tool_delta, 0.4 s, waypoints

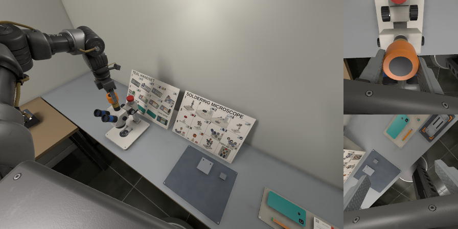R 502 256 99, 0 100 0, 34 0 -94, 110. L -313 494 569, 2 100 1, 65 0 -76, 52. Base. Head 20 48. Camera 1626, 0 74 67, 100 0 0

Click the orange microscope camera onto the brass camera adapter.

R500500500 L500500502501500500490 B500500500
